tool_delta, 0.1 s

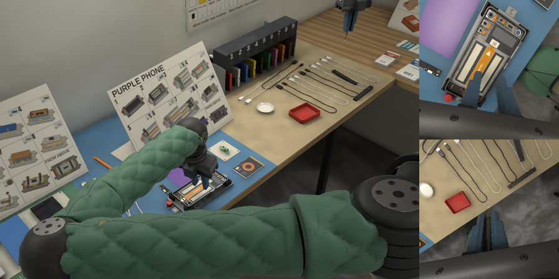R 474 689 1440, 0 100 0, 93 0 36, 9. L -29 926 928, 11 98 14, 88 -3 -47, 24. Base. Camera 994, 0 64 77, 100 0 0

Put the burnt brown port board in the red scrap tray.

R500500500500500500492 L464488495497502528500 B500500500
